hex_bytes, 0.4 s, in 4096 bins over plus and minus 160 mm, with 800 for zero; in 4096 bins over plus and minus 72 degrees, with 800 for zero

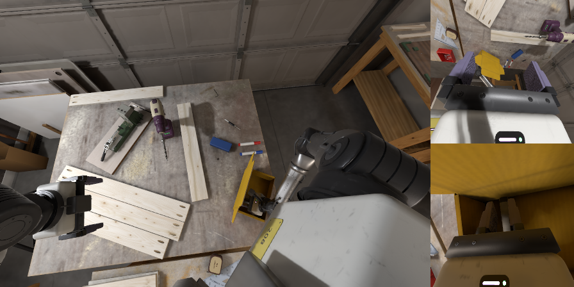R 147 918 37, -73 66 17, 34 14 93, 24. L -296 427 11, 9 99 13, -18 -11 98, 94. Base. Head -52 69. Camera 1818, 0 93 36, 100 0 0

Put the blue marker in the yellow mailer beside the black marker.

A527F456481D7F07DCBF6800800800800800800000800800800800800
